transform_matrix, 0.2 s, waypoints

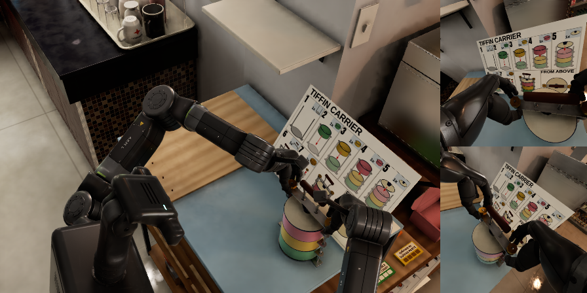R 612 -67 196, -18 23 -96, 79 61 0, 32, tips 15 23 125, 24 70 125, 6 70 126, -10 41 65, -22 40 58. L 591 77 196, 18 -24 -95, -80 -61 0, 32, tips 15 -23 125, 24 -70 126, 6 -70 125, -10 -40 65, -21 -39 58. Base. Camera 111 -484 1088, 30 62 -73, 90 -43 1
right matrix: -0.580 0.794 -0.181 0.612 0.759 0.608 0.232 -0.067 0.295 -0.003 -0.956 0.196; gripper: 0.032; thumb: 0.015 0.023 0.125; index: 0.024 0.070 0.125; middle: 0.006 0.070 0.126; ring: -0.010 0.041 0.065; little: -0.022 0.040 0.058
left matrix: 0.579 -0.795 0.182 0.591 -0.759 -0.607 -0.235 0.077 0.297 -0.002 -0.955 0.196; gripper: 0.032; thumb: 0.015 -0.023 0.125; index: 0.024 -0.070 0.126; middle: 0.006 -0.070 0.125; ring: -0.010 -0.040 0.065; little: -0.021 -0.039 0.058
base: 0.000 0.000 0.000

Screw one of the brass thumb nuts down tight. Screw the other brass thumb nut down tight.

right matrix: -0.589 0.787 -0.182 0.611 0.753 0.616 0.231 -0.066 0.294 -0.001 -0.956 0.198; thumb: 0.015 0.023 0.124; ring: -0.010 0.040 0.066
left matrix: 0.592 -0.786 0.178 0.590 -0.751 -0.618 -0.231 0.078 0.291 0.003 -0.957 0.196; middle: 0.006 -0.071 0.125; ring: -0.010 -0.040 0.066
